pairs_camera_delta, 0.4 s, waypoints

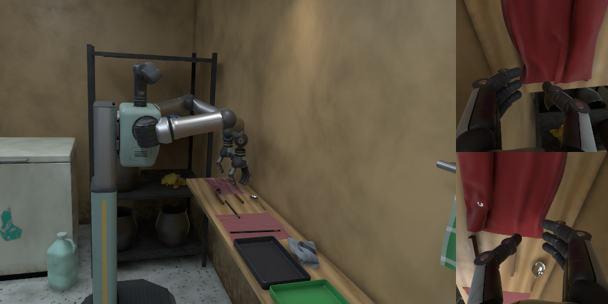R 56 162 2103, -5 97 23, 85 -8 53, 34, tips 0 -27 145, 23 25 147, 0 25 147, -23 25 147. L -7 110 2301, -4 97 22, -99 -2 -10, 34, tips 0 27 145, 23 -26 147, 0 -25 147, -23 -25 147. Base. Camera 691, 6 -97 -23

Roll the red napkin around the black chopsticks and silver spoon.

R: position x=+17 y=+27 z=+13 rotation rx=-0.5 ry=+11.9 rz=+2.7 grip=+2 thumb thumb_x=+0 thumb_y=-1 thumb_z=+0 index index_x=+0 index_y=+0 index_z=+0 middle middle_x=+0 middle_y=+1 middle_z=+0 ring ring_x=+0 ring_y=+1 ring_z=+0 | L: position x=+16 y=+28 z=+11 rotation rx=+0.8 ry=-11.8 rz=-2.9 grip=+2 thumb thumb_x=+0 thumb_y=+1 thumb_z=+0 index index_x=+0 index_y=+0 index_z=+0 middle middle_x=+0 middle_y=+0 middle_z=+0 ring ring_x=+0 ring_y=-1 ring_z=+0 | base forward=+0 left=+0 turn_left=+0.0
